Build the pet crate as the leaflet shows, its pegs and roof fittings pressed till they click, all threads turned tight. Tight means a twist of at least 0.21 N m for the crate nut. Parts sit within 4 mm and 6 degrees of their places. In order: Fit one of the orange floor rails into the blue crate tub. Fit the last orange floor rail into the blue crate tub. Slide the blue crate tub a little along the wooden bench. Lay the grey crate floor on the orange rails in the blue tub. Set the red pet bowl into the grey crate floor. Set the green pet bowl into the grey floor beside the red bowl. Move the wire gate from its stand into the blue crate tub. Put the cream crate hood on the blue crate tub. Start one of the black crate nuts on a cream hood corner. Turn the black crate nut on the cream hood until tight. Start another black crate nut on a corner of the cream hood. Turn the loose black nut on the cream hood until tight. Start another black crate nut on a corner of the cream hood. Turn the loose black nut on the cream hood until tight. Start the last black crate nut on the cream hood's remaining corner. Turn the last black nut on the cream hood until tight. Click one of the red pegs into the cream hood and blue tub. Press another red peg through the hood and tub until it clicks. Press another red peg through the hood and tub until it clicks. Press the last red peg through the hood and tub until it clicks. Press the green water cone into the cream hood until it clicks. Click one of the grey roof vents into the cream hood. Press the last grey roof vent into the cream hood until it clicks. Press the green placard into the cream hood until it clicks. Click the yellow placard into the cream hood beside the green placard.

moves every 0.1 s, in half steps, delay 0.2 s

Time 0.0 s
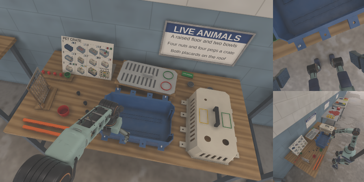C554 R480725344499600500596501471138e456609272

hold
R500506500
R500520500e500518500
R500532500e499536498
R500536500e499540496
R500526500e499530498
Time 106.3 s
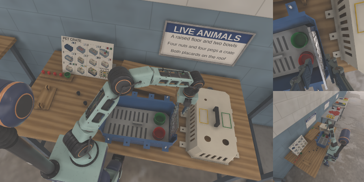C554 R576725387499600501599501486033e493638366

hold
hold
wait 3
B500497500
B500493500
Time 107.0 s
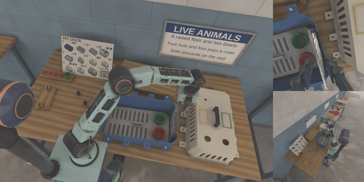C554 R576725387499600501599501486033e493638366

B500488500
B500484500
R500500500 B500480500
B500476500
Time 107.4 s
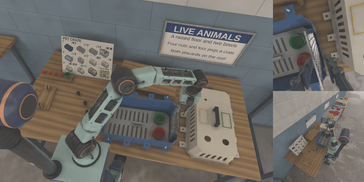C554 R581725386499600501599501486033e498638366

B500472500
B500469500
B500467500
B500465500
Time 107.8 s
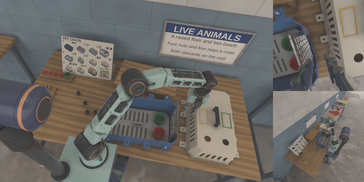C554 R593725385499600501599501486033e509638364

B500464500
B500463500
B500464500
B500465500
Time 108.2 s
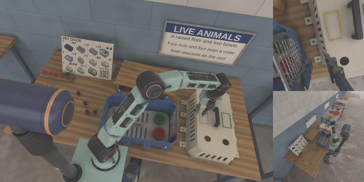C554 R608725382499600501599501486033e525638361

B500465500
B500467500
B500469500
B500473500
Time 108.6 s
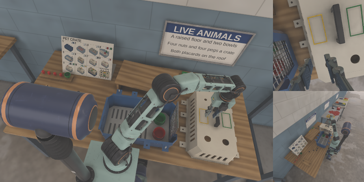C554 R624725379499600501599501486033e540638358

B500476500
B500480500
B499484500
B499489500
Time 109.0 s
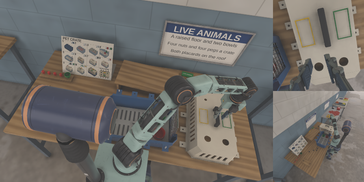C554 R634725378499600501599501486033e551638357

B500494500
hold
hold
hold
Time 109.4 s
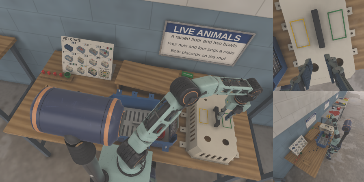C554 R638725377499600501599501486033e554638356

hold
R508506519500502500503
R517514540500502500519
R525522560500504500500
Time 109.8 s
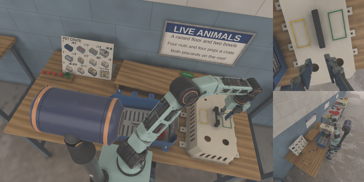C554 R638725378499600501599501486036e555639357

R529524568
R525520560500504498500
R518516545
R508506523
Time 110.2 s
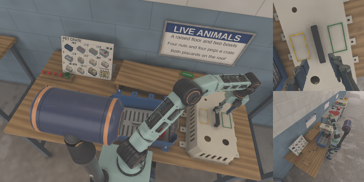C554 R644730392499600500599501483052e562649363

R503502506
hold
hold
R500520500
